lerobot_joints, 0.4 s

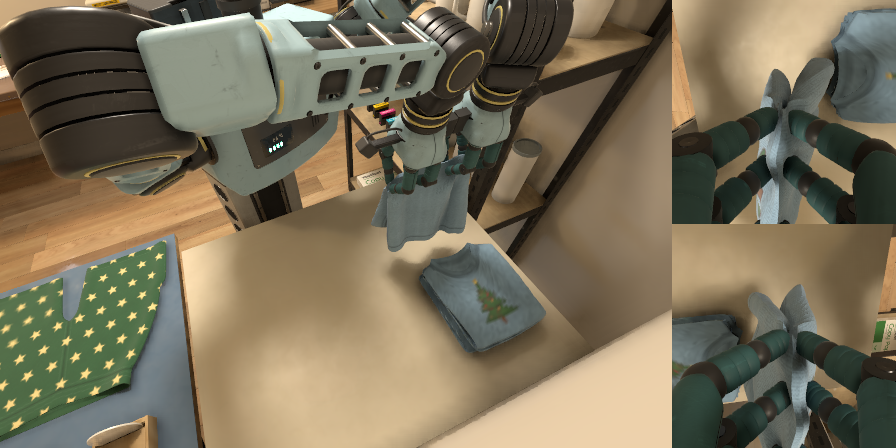R joints 131 12 -109 98 -40 76 99, 350 38 268, -16 7 -99, -89 43 17, 1, tips 20 -3 130, 19 13 131, -19 18 129, -19 0 129. L joints 142 28 -128 105 -43 83 28, 395 131 269, -15 7 -99, 89 -43 -17, 2, tips 18 8 130, 19 -10 131, -19 -12 132, -19 5 131. Torso joints 652. Base. Camera 543 -300 643, -46 42 -78, 73 67 -7
{"right_j1.pos": 131.3, "right_j2.pos": 11.6, "right_j3.pos": -109.3, "right_j4.pos": 98.1, "right_j5.pos": -40.5, "right_j6.pos": 76.2, "right_j7.pos": 98.6, "right_grip.pos": 0, "right_thumb_x.pos": 20.1, "right_thumb_y.pos": -3.2, "right_thumb_z.pos": 130.4, "right_index_x.pos": 18.6, "right_index_y.pos": 13.5, "right_index_z.pos": 131.1, "right_middle_x.pos": -18.6, "right_middle_y.pos": 18.1, "right_middle_z.pos": 129.4, "right_ring_x.pos": -18.6, "right_ring_y.pos": 0.1, "right_ring_z.pos": 129.2, "left_j1.pos": 142.1, "left_j2.pos": 28.1, "left_j3.pos": -128.0, "left_j4.pos": 105.0, "left_j5.pos": -43.0, "left_j6.pos": 83.4, "left_j7.pos": 28.4, "left_grip.pos": 2, "left_thumb_x.pos": 17.6, "left_thumb_y.pos": 7.7, "left_thumb_z.pos": 129.8, "left_index_x.pos": 18.6, "left_index_y.pos": -10.2, "left_index_z.pos": 131.1, "left_middle_x.pos": -18.6, "left_middle_y.pos": -11.9, "left_middle_z.pos": 131.7, "left_ring_x.pos": -18.6, "left_ring_y.pos": 5.3, "left_ring_z.pos": 131.1, "t1.pos": 651.9, "forward.pos": 0.0, "left.pos": 0.0, "turn_left.pos": 0.0}

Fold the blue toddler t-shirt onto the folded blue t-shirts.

{"right_j1.pos": 131.5, "right_j2.pos": 11.1, "right_j3.pos": -110.1, "right_j4.pos": 97.1, "right_j5.pos": -40.3, "right_j6.pos": 75.3, "right_j7.pos": 101.3, "right_grip.pos": 0, "right_thumb_x.pos": 18.4, "right_thumb_y.pos": 25.1, "right_thumb_z.pos": 110.5, "right_index_x.pos": 18.6, "right_index_y.pos": -28.7, "right_index_z.pos": 99.9, "right_middle_x.pos": -18.6, "right_middle_y.pos": -18.8, "right_middle_z.pos": 106.3, "right_ring_x.pos": -18.6, "right_ring_y.pos": 33.7, "right_ring_z.pos": 98.5, "left_j1.pos": 140.1, "left_j2.pos": 26.9, "left_j3.pos": -127.3, "left_j4.pos": 101.7, "left_j5.pos": -44.0, "left_j6.pos": 84.5, "left_j7.pos": 23.8, "left_grip.pos": 0, "left_thumb_x.pos": 18.8, "left_thumb_y.pos": -19.3, "left_thumb_z.pos": 112.4, "left_index_x.pos": 18.6, "left_index_y.pos": 30.8, "left_index_z.pos": 99.1, "left_middle_x.pos": -18.6, "left_middle_y.pos": 30.9, "left_middle_z.pos": 98.8, "left_ring_x.pos": -18.6, "left_ring_y.pos": -34.0, "left_ring_z.pos": 97.4, "t1.pos": 652.0, "forward.pos": -2.9, "left.pos": -21.6, "turn_left.pos": 3.2}
